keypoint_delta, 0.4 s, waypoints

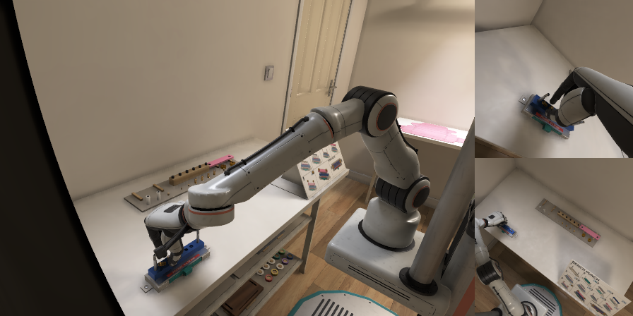R -145 542 564, 0 99 16, -76 -11 64, 4, tips 21 48 177, 22 85 178, 9 62 105, -14 57 94, -30 56 83. Base. Camera 1406, 3 41 91, 100 -7 0

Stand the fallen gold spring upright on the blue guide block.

R479503476528492526520492531t500500500i500499500m500500500r500500499l500500501 B500500500
